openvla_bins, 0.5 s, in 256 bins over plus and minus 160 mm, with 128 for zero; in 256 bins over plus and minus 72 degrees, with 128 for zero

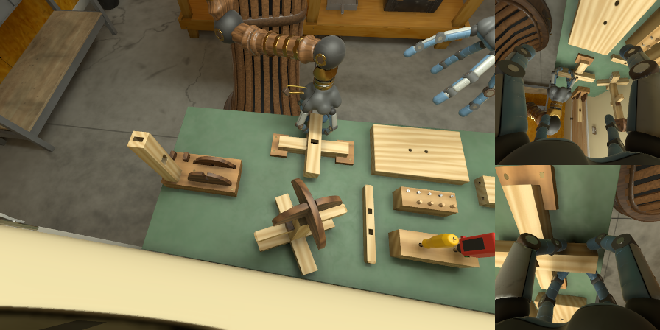R 246 -150 878, 10 52 85, 82 -52 23, 60, tips 0 -41 177, 40 -2 177, -3 39 177, -40 3 177. L 507 -221 638, -50 44 75, 72 69 7, 195, tips 0 110 179, 110 0 179, 0 -110 179, -110 0 179. Base. Camera 802, -8 -41 -91

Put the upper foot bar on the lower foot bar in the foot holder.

126 129 129 128 134 125 58 128 128 128 128 128 128 128 128 128 128 128 128 128 128 128 128 128 128 255 128 128 128 128 128 128 128 128 128 128 128 128 128 128 128
